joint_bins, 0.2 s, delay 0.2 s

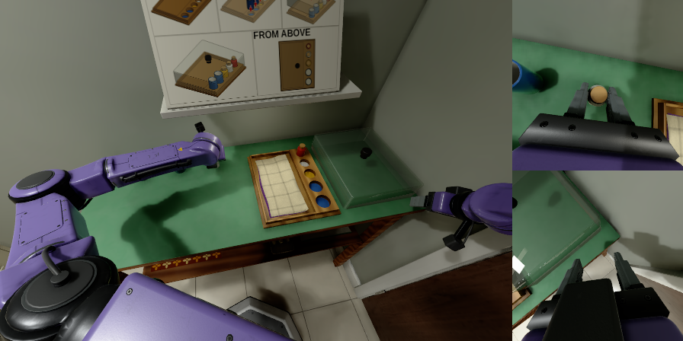R joints 154 17 -10 116 2 -3 -20, 549 -351 90, 54 0 -84, 0 -100 0, 60. L joints 64 68 107 116 -111 -95 -70, 554 346 46, 53 31 -79, 50 -87 0, 35. Torso joints 671. Base. Head 19 50. Camera 122 25 583, 61 21 -77, 33 -95 0

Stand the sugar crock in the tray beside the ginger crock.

129 128 128 128 128 128 128 163 133 109 134 124 140 103 140 73 127 128 128 128 128 128
